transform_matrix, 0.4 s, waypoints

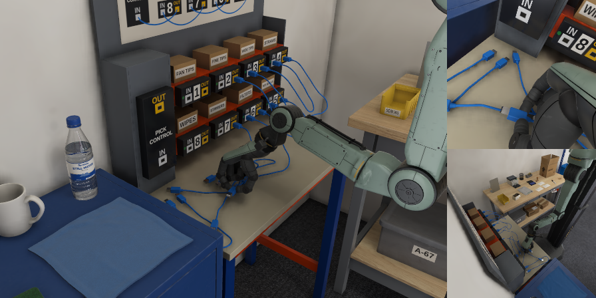R 503 117 33, -13 22 -97, 98 16 -10, 1, tips 23 42 126, 24 71 131, 8 52 78, -14 50 70. Base. Camera -176 830 714, 63 -61 -48, -69 -72 2
matrix: -0.133 0.982 -0.134 0.503 0.962 0.161 0.222 0.117 0.240 -0.099 -0.966 0.033; gripper: 0.001; thumb: 0.023 0.042 0.126; index: 0.024 0.071 0.131; middle: 0.008 0.052 0.078; ring: -0.014 0.050 0.070
base: 0.000 0.000 0.000

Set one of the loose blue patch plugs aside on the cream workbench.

matrix: -0.166 0.949 -0.267 0.486 0.939 0.235 0.251 0.114 0.301 -0.209 -0.930 0.038; gripper: 0.000; thumb: 0.025 0.059 0.119; index: 0.028 0.051 0.119; middle: 0.008 0.053 0.076; ring: -0.014 0.051 0.068
